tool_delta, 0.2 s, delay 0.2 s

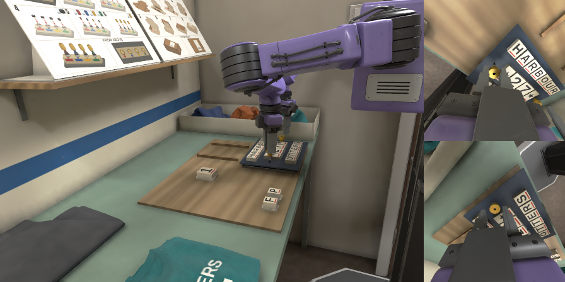R 261 362 1127, 0 100 0, 63 0 -78, 36. L 177 363 932, 0 100 0, -17 0 99, 24. Base. Camera 452, -2 33 94, 100 5 0

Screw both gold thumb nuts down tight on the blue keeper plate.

R500500511500500489500 L500500504500500500491 B500500500
